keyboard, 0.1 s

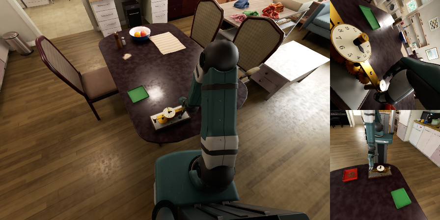R 142 767 521, 29 94 17, -44 -3 90, 26, tips 15 19 124, 15 75 126, 7 44 74. Base. Camera 863, 0 84 54, 100 0 0

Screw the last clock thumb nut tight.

> w1 q1 x1
